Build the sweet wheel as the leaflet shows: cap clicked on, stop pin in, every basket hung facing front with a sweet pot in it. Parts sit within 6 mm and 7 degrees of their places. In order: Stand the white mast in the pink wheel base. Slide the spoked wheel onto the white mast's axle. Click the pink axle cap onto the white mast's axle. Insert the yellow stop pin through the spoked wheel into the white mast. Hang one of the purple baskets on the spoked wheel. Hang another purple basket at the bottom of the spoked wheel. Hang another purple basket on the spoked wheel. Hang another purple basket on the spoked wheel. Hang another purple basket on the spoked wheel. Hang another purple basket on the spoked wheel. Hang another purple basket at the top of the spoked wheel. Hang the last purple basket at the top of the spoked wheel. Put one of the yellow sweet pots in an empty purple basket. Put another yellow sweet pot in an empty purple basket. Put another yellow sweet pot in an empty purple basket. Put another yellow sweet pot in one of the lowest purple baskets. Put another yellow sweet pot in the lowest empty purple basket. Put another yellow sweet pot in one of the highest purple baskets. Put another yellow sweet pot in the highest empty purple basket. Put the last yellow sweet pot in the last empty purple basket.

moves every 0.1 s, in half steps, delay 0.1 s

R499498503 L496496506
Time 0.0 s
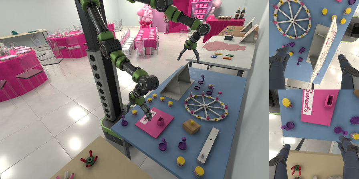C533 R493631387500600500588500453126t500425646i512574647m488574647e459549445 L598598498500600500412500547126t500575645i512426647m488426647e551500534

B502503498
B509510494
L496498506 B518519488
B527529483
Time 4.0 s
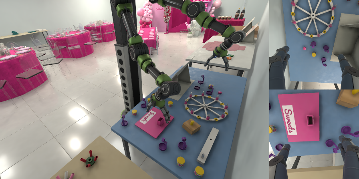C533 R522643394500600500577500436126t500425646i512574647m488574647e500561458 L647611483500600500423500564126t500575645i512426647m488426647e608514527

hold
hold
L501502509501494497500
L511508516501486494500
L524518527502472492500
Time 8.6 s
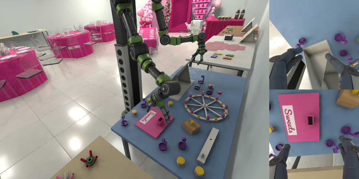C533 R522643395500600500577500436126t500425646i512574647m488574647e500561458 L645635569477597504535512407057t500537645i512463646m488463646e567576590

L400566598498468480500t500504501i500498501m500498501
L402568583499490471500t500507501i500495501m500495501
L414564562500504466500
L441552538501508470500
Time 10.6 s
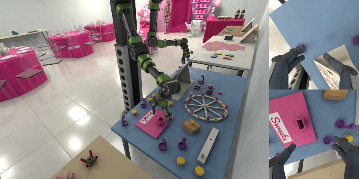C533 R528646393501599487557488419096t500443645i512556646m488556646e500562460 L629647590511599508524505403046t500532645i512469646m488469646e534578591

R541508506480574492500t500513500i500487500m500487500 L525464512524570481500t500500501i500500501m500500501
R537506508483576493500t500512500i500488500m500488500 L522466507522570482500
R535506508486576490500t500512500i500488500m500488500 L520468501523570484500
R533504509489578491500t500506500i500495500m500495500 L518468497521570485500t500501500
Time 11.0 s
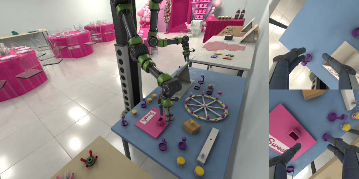C533 R534648394497597476521477405067t500458645i512541646m488541646e500564463 L634642591526596514489517402044t500531646i512469647m488469647e536578591

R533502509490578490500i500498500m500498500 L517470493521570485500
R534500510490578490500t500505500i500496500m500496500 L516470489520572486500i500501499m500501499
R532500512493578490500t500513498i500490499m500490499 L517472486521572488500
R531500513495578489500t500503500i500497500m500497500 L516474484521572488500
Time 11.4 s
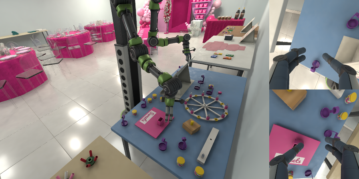C533 R539648394491596473480471406054t500465645i512536647m488536647e500565465 L637637590538592512456530415044t500531646i512470647m488470647e537578592

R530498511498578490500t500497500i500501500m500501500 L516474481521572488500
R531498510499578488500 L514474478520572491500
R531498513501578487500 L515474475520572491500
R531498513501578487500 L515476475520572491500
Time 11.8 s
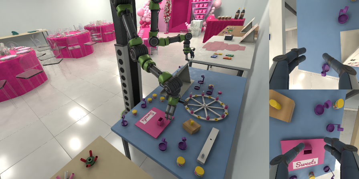C533 R544648396485596476443472423052t500465645i512534646m488534646e500566467 L640633587547588506430542441044t500531646i512470646m488470646e539578592

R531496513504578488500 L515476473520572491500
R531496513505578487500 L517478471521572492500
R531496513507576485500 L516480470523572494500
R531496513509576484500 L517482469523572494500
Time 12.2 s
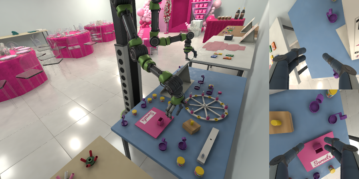C533 R549648398483597485415478453053t500464645i512535646m488535646e500567469 L642629582552585496417550476044t500531646i512470646m488470646e541578593

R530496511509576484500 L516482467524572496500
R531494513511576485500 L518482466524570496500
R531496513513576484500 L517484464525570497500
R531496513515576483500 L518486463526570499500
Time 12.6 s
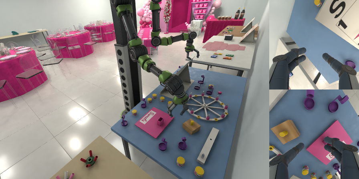C533 R554648400487599496402486489053t500464645i512535646m488535646e499568471 L645627577551585487416553515044t500531646i512470646m488470646e546578593

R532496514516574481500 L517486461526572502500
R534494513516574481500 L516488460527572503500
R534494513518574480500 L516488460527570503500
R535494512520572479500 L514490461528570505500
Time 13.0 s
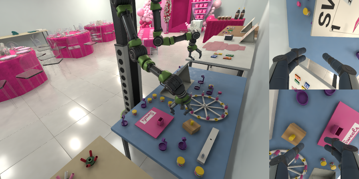C533 R559647402497600509404494528053t500464645i512535646m488535646e499569472 L648625571544588481429547552044t500531646i512470646m488470646e551578591

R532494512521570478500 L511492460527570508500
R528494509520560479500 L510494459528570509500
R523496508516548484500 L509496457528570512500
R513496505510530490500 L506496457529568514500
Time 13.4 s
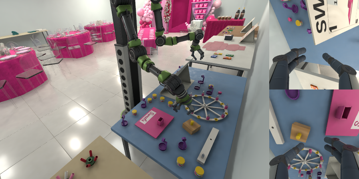C533 R565647404512598518420499559053t500464645i512535646m488535646e498570474 L650624564533592480452535581044t500531646i512470646m488470646e557578589

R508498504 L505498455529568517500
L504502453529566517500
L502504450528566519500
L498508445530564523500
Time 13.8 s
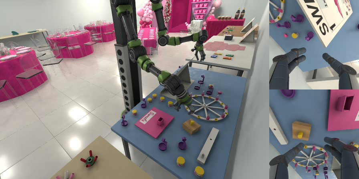C533 R566646404517597520426499567053t500464645i512535646m488535646e498570475 L651624557519597485482519597044t500531646i512470646m488470646e564577585

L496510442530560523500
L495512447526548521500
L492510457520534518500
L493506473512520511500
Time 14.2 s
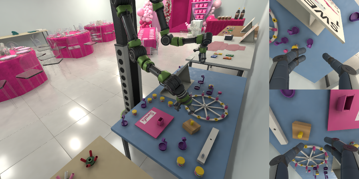C533 R566646404517597520426499567053t500464645i512535646m488535646e498570475 L650626549504600496511503599044t500531646i512470646m488470646e571574579

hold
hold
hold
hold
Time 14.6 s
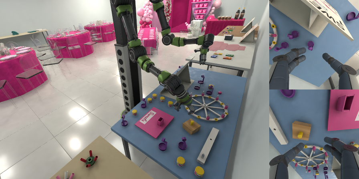C533 R566646404517597520426499567053t500464645i512535646m488535646e498570475 L649627547500600500517500599044t500531646i512470646m488470646e573573576

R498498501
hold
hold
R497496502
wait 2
